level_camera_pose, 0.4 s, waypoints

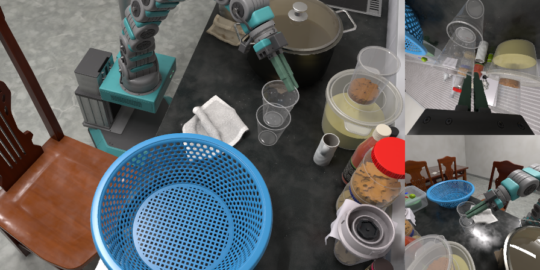R 250 783 724, 49 53 -69, 73 18 66, 4. Camera 1778, 2 81 58, 100 -2 0
R563696431549553431573518566004

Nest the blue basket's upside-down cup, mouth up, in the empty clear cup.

R563711431549553431573517566006
